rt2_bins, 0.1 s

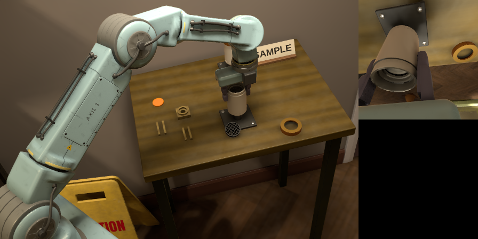R 698 -102 104, 0 0 -100, 80 -59 0, 53. Camera -33 -602 922, 48 51 -71, 63 -77 -13

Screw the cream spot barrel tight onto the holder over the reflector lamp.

0 127 127 128 128 128 111 100
